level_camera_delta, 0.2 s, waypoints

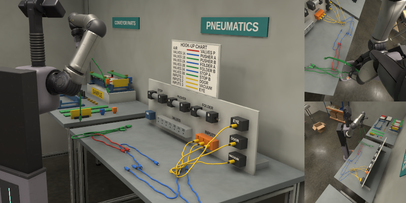R -345 196 1849, 16 93 33, 16 31 -94, 0, tips 14 31 91, 16 44 93, 5 38 53, -8 36 47. Base. Camera 1488, 0 23 97, 100 -1 0

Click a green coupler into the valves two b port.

R500500500t505525480i506477478m500500500r500500500 B500500500
